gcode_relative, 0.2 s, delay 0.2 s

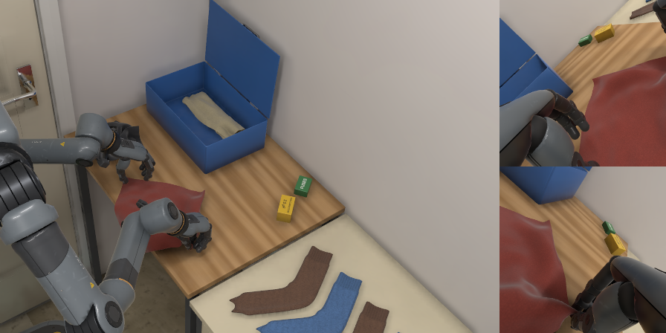R 491 -159 839, 0 -1 -100, 99 13 0, 0, tips 16 36 124, 24 50 125, 6 51 126, -13 47 121. L 452 95 877, -1 0 -100, -99 14 1, 40, tips 17 -19 123, 26 -75 124, 6 -75 125, -15 -76 121. Base. Camera -69 -1134 2242, 42 57 -70, 84 -54 7

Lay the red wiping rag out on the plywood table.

T2 G91 G1 X22.5 Y-11.6 Z-0.1 A0.0 B0.0 C0.0 S43.7
